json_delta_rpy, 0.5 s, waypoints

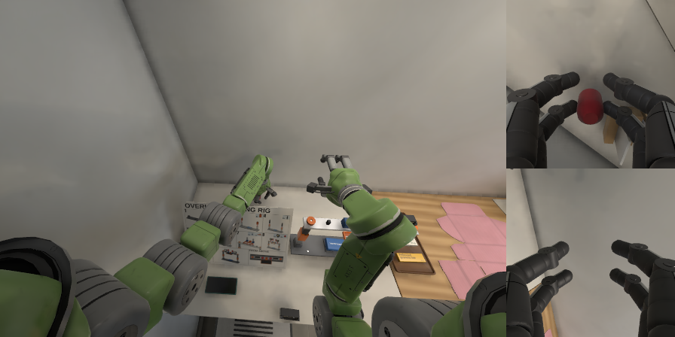R 458 -197 1250, 87 -1 -50, 50 2 87, 45, tips 18 -31 147, 18 31 147, -18 31 147, -18 -30 147. L 583 -1 862, 0 0 -100, -73 69 0, 25, tips 18 21 147, 18 -20 146, -18 -21 147, -18 21 147. Base. Camera 110 4 1667, 63 4 -77, 7 -100 0

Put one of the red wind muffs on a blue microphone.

{"right": {"position": {"x": -0.4, "y": -0.2, "z": 0.1}, "thumb": {"thumb_x": 0.0, "thumb_y": 0.6, "thumb_z": 0.0}, "index": {"index_x": 0.0, "index_y": 0.1, "index_z": -0.1}, "middle": {"middle_x": 0.0, "middle_y": 0.4, "middle_z": -0.1}, "ring": {"ring_x": 0.0, "ring_y": -0.1, "ring_z": -0.1}}, "left": {"position": {"x": 5.3, "y": -41.9, "z": 98.1}, "rotation": {"roll": 0.3, "pitch": 0.4, "yaw": -13.2}, "thumb": {"thumb_x": 0.0, "thumb_y": 0.1, "thumb_z": -0.8}, "index": {"index_x": 0.0, "index_y": -0.3, "index_z": 0.1}, "middle": {"middle_x": 0.0, "middle_y": 4.0, "middle_z": -1.0}, "ring": {"ring_x": 0.0, "ring_y": -4.0, "ring_z": -1.0}}, "base": {"forward": 0.1, "left": 0.2, "turn_left": 0.0}}
